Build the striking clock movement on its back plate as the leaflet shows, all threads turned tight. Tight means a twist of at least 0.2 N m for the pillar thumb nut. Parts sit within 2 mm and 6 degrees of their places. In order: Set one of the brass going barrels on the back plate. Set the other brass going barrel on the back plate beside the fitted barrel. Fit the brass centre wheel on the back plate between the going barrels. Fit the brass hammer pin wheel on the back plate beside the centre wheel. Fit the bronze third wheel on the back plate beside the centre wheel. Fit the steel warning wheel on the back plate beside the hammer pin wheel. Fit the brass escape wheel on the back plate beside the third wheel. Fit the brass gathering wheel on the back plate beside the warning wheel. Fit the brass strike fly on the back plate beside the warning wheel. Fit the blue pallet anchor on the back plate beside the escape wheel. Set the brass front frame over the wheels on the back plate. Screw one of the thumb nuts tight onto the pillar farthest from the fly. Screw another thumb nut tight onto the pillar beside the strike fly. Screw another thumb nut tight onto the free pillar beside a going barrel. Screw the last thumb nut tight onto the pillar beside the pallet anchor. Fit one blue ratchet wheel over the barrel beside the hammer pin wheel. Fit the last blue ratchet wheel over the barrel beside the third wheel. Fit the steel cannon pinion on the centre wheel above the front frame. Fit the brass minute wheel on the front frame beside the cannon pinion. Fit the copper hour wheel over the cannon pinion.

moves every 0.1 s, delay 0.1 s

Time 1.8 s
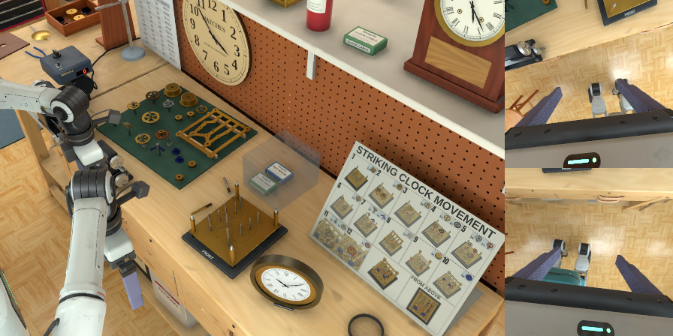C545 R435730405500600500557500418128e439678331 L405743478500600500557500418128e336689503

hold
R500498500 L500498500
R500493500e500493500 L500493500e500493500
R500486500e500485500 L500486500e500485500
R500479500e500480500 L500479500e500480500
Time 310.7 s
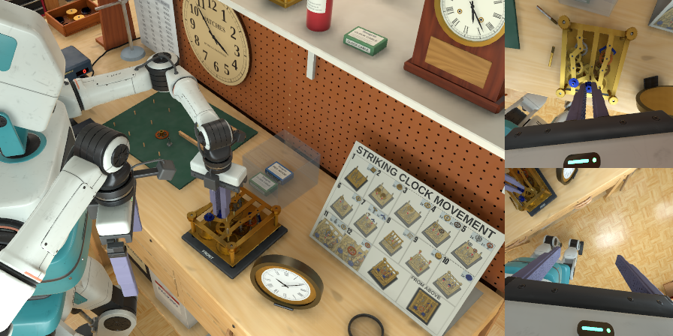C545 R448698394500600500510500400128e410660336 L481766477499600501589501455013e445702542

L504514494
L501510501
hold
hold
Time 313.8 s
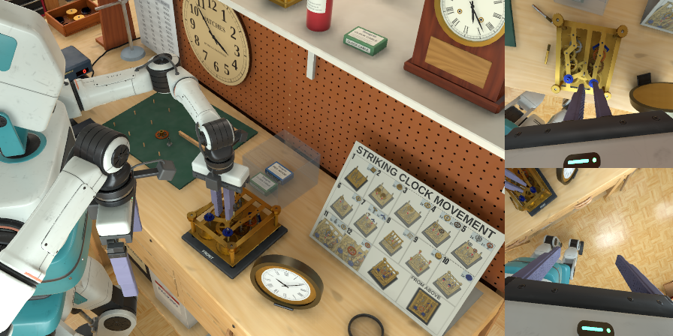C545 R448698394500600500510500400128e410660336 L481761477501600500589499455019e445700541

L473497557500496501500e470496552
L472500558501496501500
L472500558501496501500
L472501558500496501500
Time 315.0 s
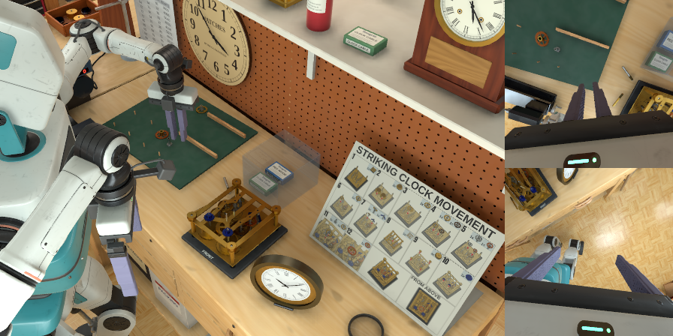C545 R448698394500600500510500400128e410660335 L445763552501600500596499473019e384703590

L474523553501496501500
L477528548501496500500
L482534537500496500500
L488536526
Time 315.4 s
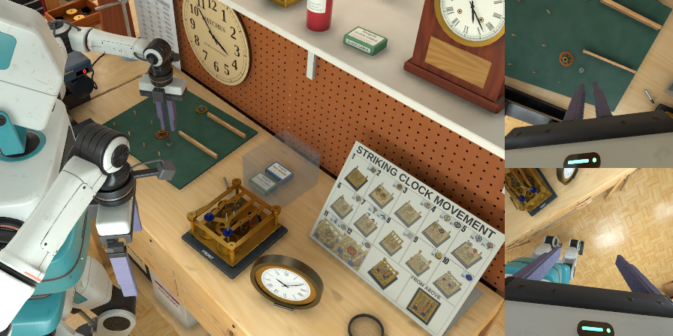C545 R448698394500600500510500400128e410660335 L435774574500600500598500478019e363704591

L494531514501499500500
L497523506
L499513502
hold
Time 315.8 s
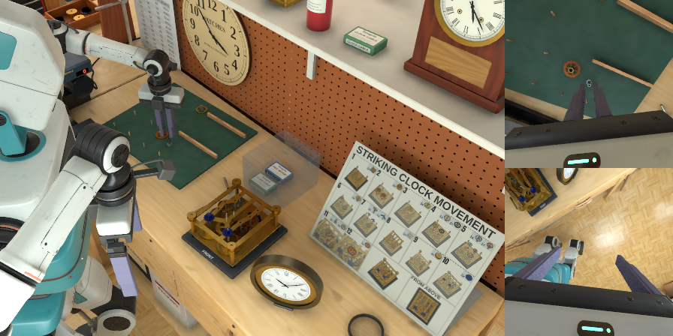C545 R448698394500600500510500400128e410660335 L432786579500600500598500480019e359703590

hold
hold
hold
L501507500500500500505
L501513499
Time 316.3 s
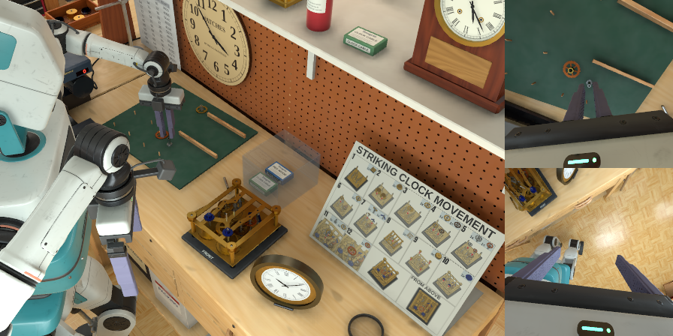C545 R448698394500600500510500400128e410660335 L432787579500600500598500480019e360703590

L501514499
L500511500
L500506500
L500502500
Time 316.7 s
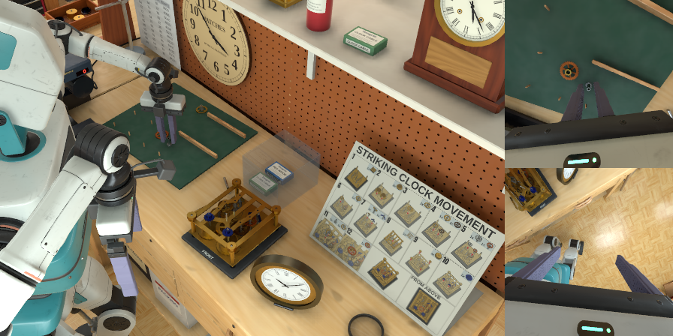C545 R448698394500600500510500400128e410660335 L433792579500600500598500480024e361704590

hold
L500500500500500500476
hold
hold
hold
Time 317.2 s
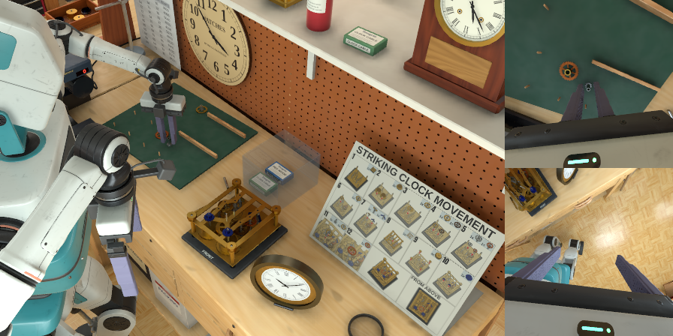C545 R448698394500600500510500400128e410660335 L433792579500600500598500480020e361704590

hold
hold
hold
hold
L500489500
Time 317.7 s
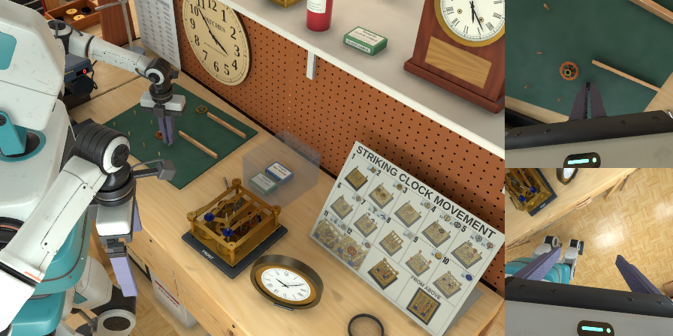C545 R448698394500600500510500400128e410660335 L433792579500600500598500480007e361704590

L500477500
Re501500500 L500465500e492502499
L501457497
L508454485
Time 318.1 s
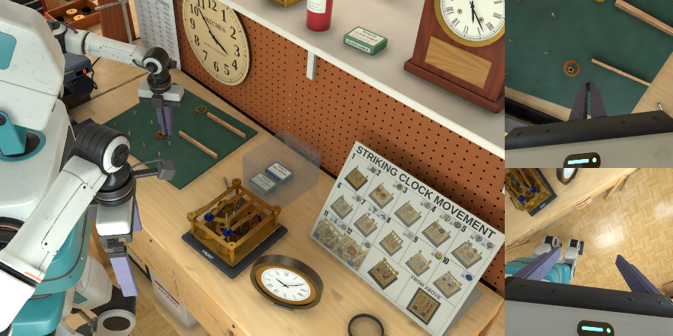C545 R448698394500600500510500400128e411660335 L433781579501600500598499480007e359704590

L515458471
L522467458
L525477451
L527486447
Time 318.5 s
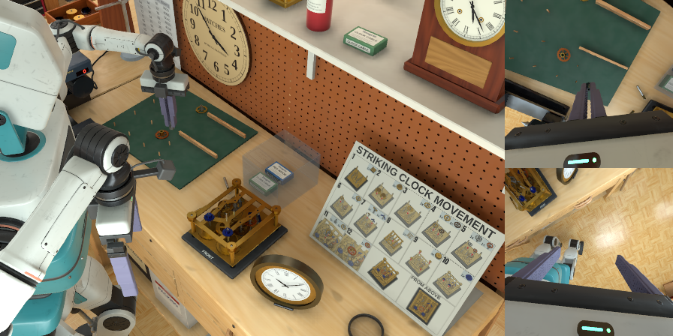C545 R448698394500600500510500400128e411660335 L440764565500600500598500480007e367704591

L528491446
Re500500500 L528495445e556494490
L528497445
L528498445
